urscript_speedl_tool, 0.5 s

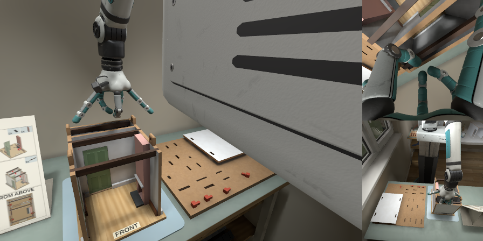R -211 212 564, -6 100 6, -52 -8 85, 19, tips 0 -18 133, 113 -36 129, 10 14 132, -11 15 133, -113 -37 129. Base. Camera 469, 2 36 93, 100 -5 0

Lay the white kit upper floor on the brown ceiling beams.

speedl(in_tool([-0.126, -0.034, -0.073, 0.02, -0.01, 0.00]), a=5)
rq_move(224)
set_thumb([0.000, 0.000, 0.000])
set_index([0.000, 0.000, 0.000])
set_middle([0.000, 0.000, 0.000])
set_ring([0.000, 0.000, 0.000])
set_little([0.000, 0.000, 0.000])
set_base([0.000, 0.000, 0.000])
